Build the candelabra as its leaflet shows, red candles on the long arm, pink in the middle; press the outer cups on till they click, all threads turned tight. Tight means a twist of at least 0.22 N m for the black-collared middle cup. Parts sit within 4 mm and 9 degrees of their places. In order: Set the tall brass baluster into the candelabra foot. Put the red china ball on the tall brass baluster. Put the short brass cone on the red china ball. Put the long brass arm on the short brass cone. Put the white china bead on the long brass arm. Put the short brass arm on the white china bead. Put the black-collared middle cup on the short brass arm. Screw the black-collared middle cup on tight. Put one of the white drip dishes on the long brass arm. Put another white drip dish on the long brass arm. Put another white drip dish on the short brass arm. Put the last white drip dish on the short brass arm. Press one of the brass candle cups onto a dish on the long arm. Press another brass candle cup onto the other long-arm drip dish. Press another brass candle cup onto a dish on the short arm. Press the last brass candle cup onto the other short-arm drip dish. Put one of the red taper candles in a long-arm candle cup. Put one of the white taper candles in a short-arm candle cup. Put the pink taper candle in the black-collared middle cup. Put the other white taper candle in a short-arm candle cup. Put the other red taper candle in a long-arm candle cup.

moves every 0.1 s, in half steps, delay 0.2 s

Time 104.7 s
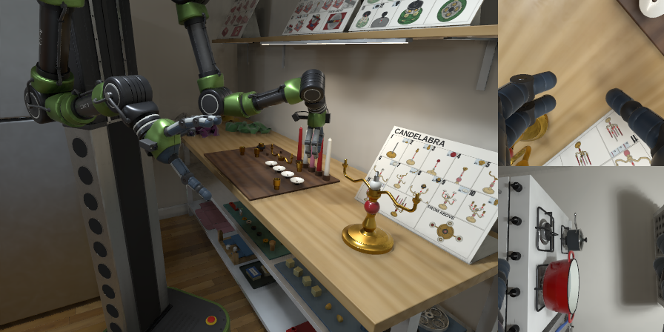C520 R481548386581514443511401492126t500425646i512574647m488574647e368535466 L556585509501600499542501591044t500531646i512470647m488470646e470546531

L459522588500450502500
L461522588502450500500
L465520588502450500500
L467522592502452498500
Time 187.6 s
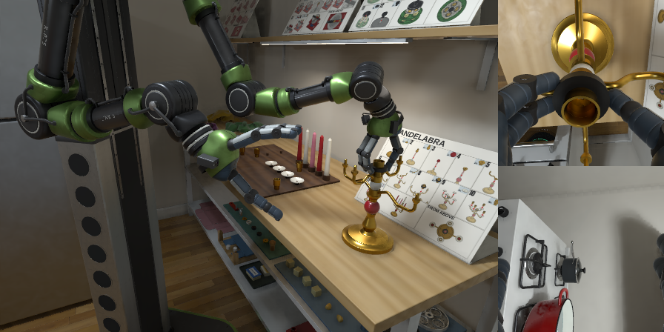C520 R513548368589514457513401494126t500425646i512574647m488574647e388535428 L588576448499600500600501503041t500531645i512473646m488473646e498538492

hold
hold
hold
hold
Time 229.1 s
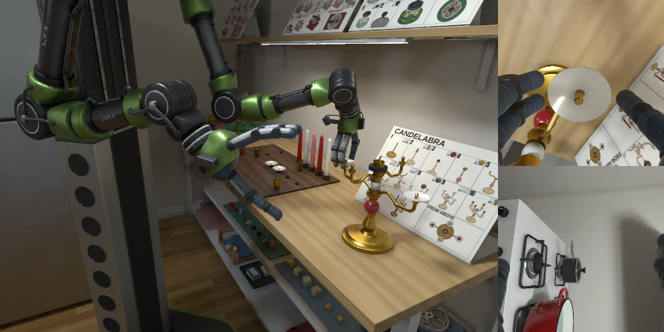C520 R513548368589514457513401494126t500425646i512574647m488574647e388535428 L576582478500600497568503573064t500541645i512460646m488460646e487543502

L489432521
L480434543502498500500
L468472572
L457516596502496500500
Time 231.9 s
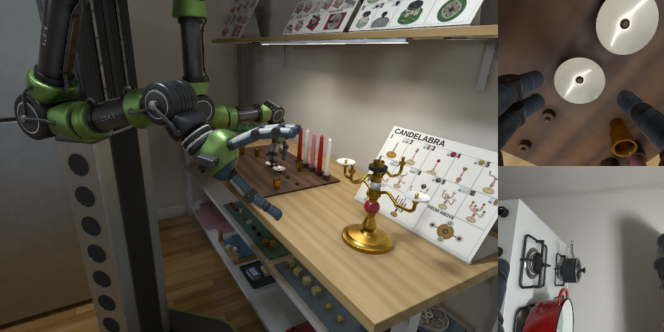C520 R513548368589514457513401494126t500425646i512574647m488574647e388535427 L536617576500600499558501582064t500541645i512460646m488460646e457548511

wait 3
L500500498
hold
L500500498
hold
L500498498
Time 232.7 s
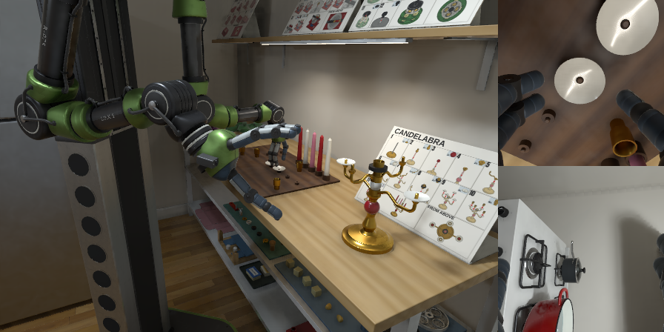C520 R513548368589514457513401494126t500425646i512574647m488574647e388535427 L536617576500600499558501582064t500541645i512460646m488460646e457548511

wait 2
L498516500
L498532498500500502500t500496500i500504500m500504500
L498544498t500495500i500505500m500505500
L500542498m500505500
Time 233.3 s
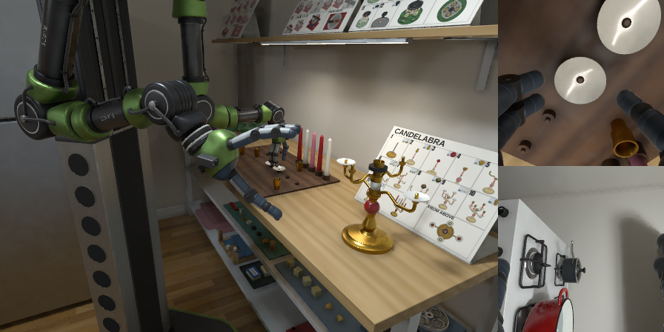C520 R513548368589514457513401494126t500425646i512574647m488574647e388535427 L536619576500600499558501582063t500540645i512460646m488460646e457548512

L500530500t500495500i500505500m500505500
Lt500495500i500505500m500505500
Li500505500
Lt500498500i500502500m500502500
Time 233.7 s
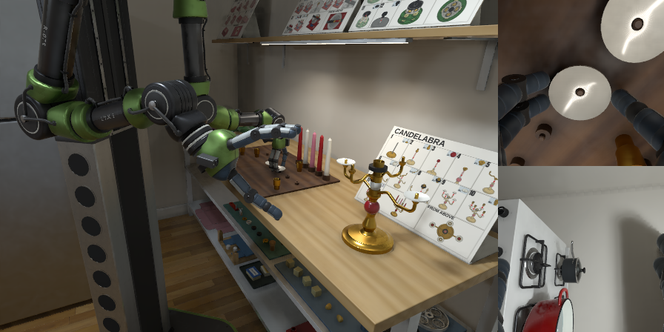C520 R513548368589514457513401494126t500425646i512574647m488574647e388535427 L536625576499600499558502582051t500534645i512466646m488466647e459548513

Lt500495499i500503499m500505499
Lt500492499i500505499m500506499
hold
Lt500491499i500506500m500507499
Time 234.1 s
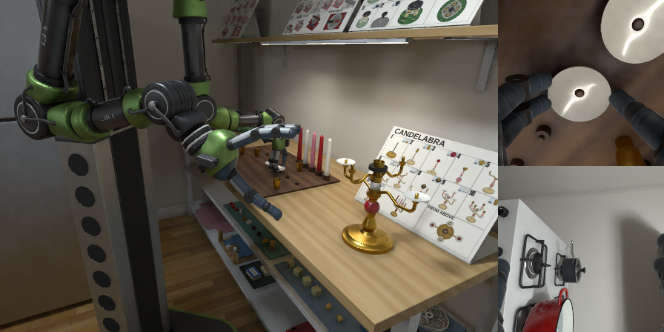C520 R513548368589514457513401494126t500425646i512574647m488574647e388535427 L536625576499600499558501582049t500533645i512467646m488467646e459548512

Lm500508499
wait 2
L498498498
L498490498
L498480498
L500470500
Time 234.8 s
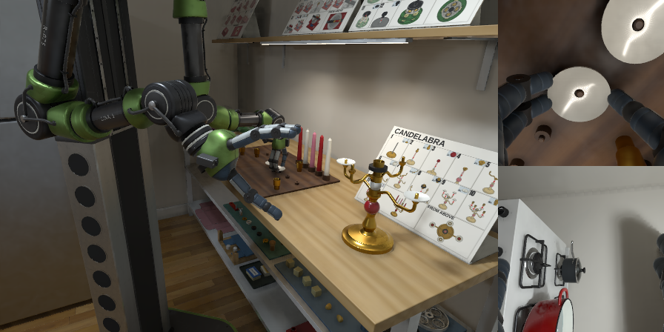C520 R513548368589514457513401494126t500425646i512574647m488574647e388535427 L536625576499600499558502582048t500533645i512468647m488467646e458548512

L500468500
L500476500
hold
hold
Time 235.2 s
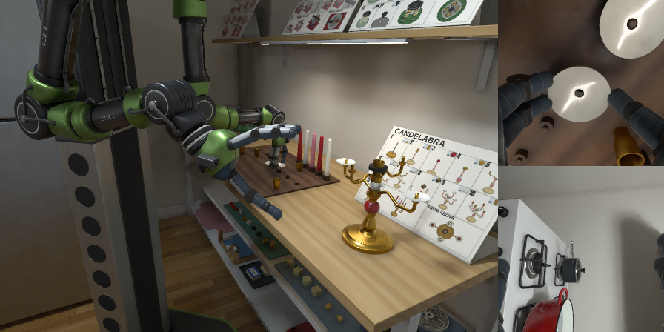C520 R513548368589514457513401494126t500425646i512574647m488574647e388535427 L536620576499600499558501582048t500533645i512468647m488467646e458548512

hold
L507488484498502500500t500493499m500507499
L518478465500504500500
L535462436500508500500
L546452417500510500500
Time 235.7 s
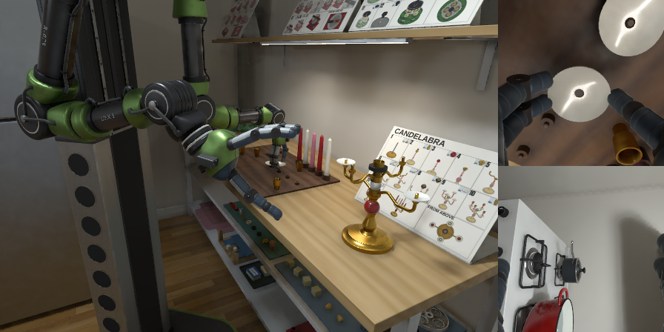C520 R513548368589514457513401494126t500425646i512574647m488574647e388535427 L536619575499600498558502581048t500533645i512468647m488467646e457548512

L553442403500512500500
L557440397500514500500
L558438393500514500500
L558438393498514500500
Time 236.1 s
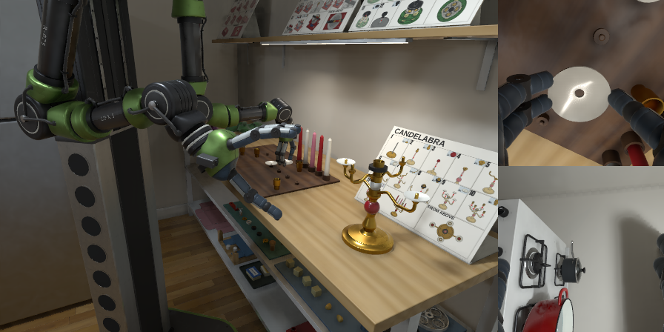C520 R513548368589514457513401494126t500425646i512574647m488574647e388535427 L544611561499600500563501578048t500533645i512468647m488467646e456548512

L558438393498514500500
L559436395498514500500
L558436393498514500500
L558436393498514500500
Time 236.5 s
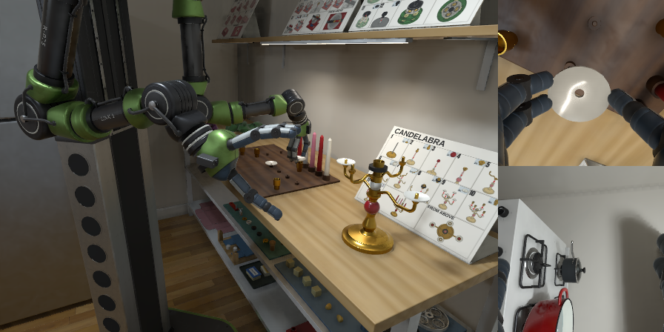C520 R513548368589514457513401494126t500425646i512574647m488574647e388535427 L555600543498600500569501572048t500533645i512468647m488467646e459548513

L558438393498514500500
L559438395498514500500
L559438395500514500500
L559438395500514500500
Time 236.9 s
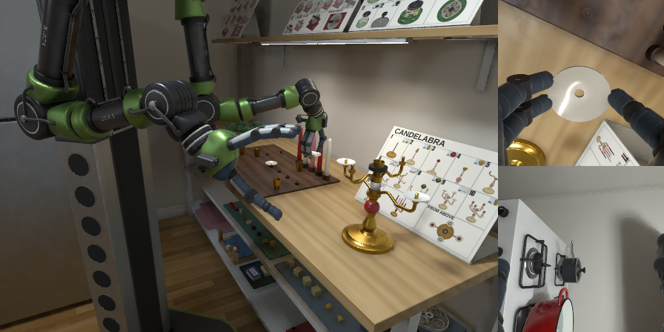C520 R513548368589514457513401494126t500425646i512574647m488574647e388535427 L565590524498600500575501566048t500533645i512468647m488467646e469548513

L558436393500514500500
L558436393498514500500
L558436393498514500500
L559436395498514500500
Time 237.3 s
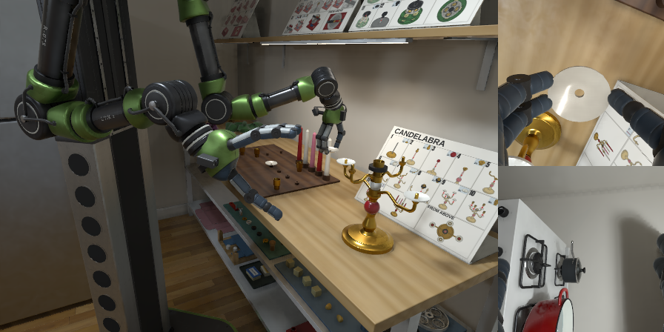C520 R513548368589514457513401494126t500425646i512574647m488574647e388535427 L575579506498600501580501560048t500533645i512468647m488467646e482546509

L557438395500512500500
L558440393500512500500
L560448391500512500500
L560458389500514500500
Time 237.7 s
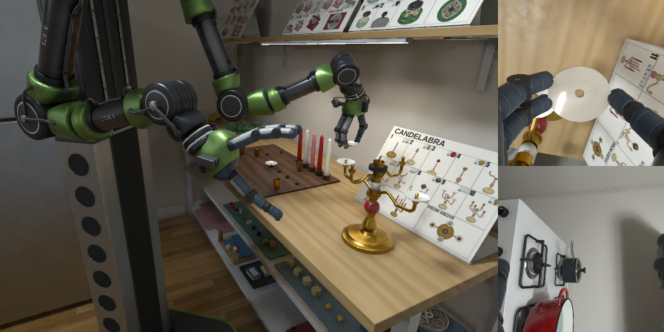C520 R513548368589514457513401494126t500425646i512574647m488574647e388535427 L585569488498600501584501554048t500533645i512468647m488467646e496541502

L562470385500512500500
L564482384498512500500
L562494385498510500500
L558504393498508498500
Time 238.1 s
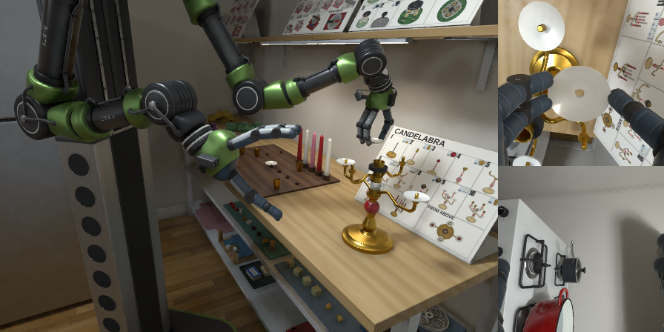C520 R513548368589514457513401494126t500425646i512574647m488574647e388535428 L596562469497600501588502547048t500533645i512468647m488467646e509532491

L547510411498506498500
L535510436
L518508463
L507502486500502498500
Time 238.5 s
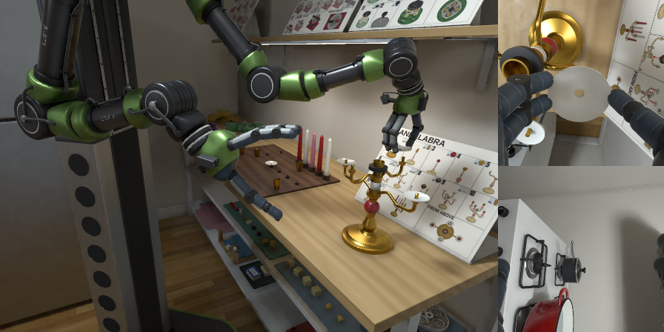C520 R513548368589514457513401494126t500425646i512574647m488574647e388535428 L606563451497600501590502543048t500533645i512468647m488467646e517522482

L500500498
hold
hold
hold
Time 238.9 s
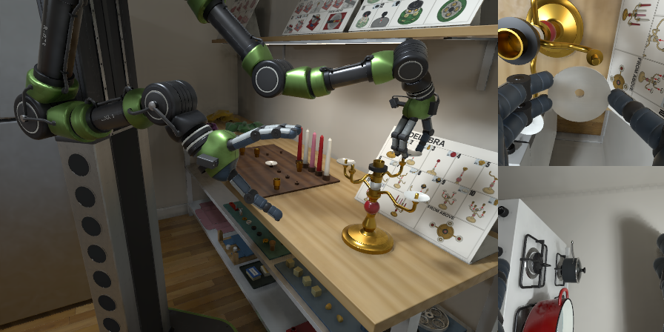C520 R513548368589514457513401494126t500425646i512574647m488574647e388535428 L608564448498600501591502542048t500533645i512468647m488467646e518521481

hold
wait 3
L498498506
L499500510
L497500514
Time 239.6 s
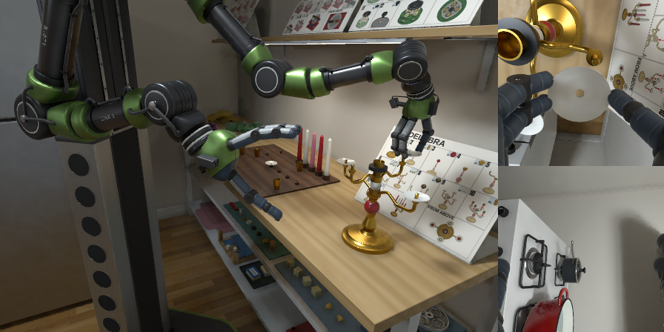C520 R513548368589514457513401494126t500425646i512574647m488574647e388535428 L608564448498600501591501542048t500533645i512468647m488467646e518521481

L497502516
L497502516
L499502516
L499502516
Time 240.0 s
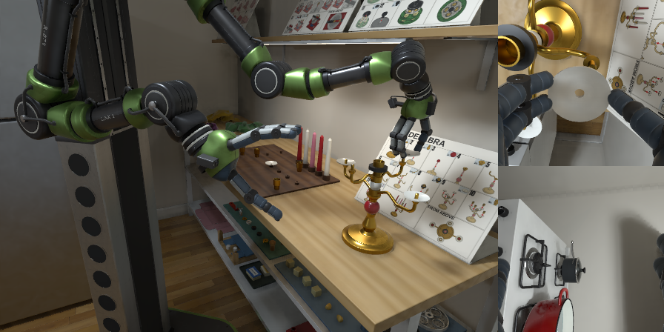C520 R513548368589514457513401494126t500425646i512574647m488574647e388535428 L608564450498600501591501542048t500533645i512468647m488467646e518522483

L499502516
L499502516
L499502514
L499502514
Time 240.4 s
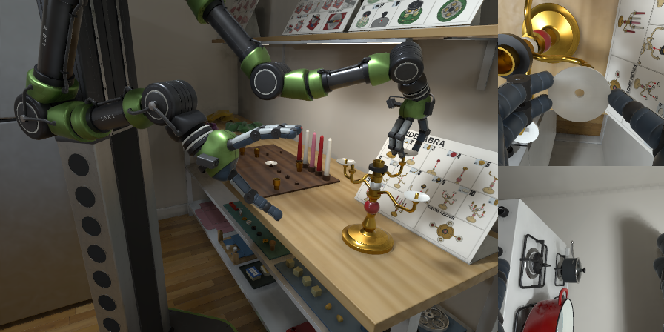C520 R513548368589514457513401494126t500425646i512574647m488574647e388535428 L608565453498600501591502542048t500533645i512468647m488467646e517523484

L497504512
L497506512
L499508510
L498512508
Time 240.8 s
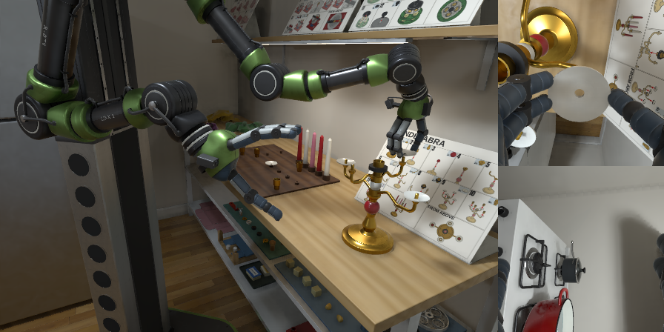C520 R513548368589514457513401494126t500425646i512574647m488574647e388535428 L608566454498600501591501542048t500533645i512468647m488467646e517524485

L498514504
L496514502
L498512502
L498512502
